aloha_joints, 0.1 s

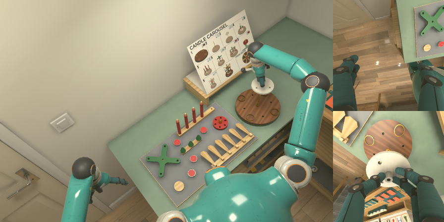R joints 126 72 -123 74 113 -89 40, 502 -447 228, -11 -23 -97, 91 -43 0, 16, tips 0 -15 145, 12 23 146, -12 14 147. L joints 115 117 -76 121 -61 108 -58, 270 418 314, 1 1 -100, 0 -100 -1, 126, tips 0 75 145, 12 -74 147, -12 -74 147. Torso joints 477. Base. Camera -161 193 1286, 56 -11 -82, -38 -92 -14
[2.012, 2.048, -1.325, 2.106, -1.063, 1.891, -1.007, 1.00, 0.000, 0.075, 0.145, 0.012, -0.074, 0.147, -0.012, -0.074, 0.147, 2.196, 1.263, -2.151, 1.293, 1.964, -1.551, 0.704, 0.13, 0.000, -0.015, 0.145, 0.012, 0.023, 0.146, -0.012, 0.014, 0.147, 0.477, 0.000, 0.000, 0.000]

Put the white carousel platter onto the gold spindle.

[2.015, 2.051, -1.322, 2.107, -1.061, 1.894, -1.006, 1.00, 0.000, 0.075, 0.145, 0.012, -0.074, 0.147, -0.012, -0.074, 0.147, 2.160, 1.270, -2.147, 1.329, 1.948, -1.504, 0.732, 0.01, 0.000, -0.011, 0.144, 0.012, 0.023, 0.146, -0.012, 0.008, 0.145, 0.476, 0.000, 0.000, 0.000]
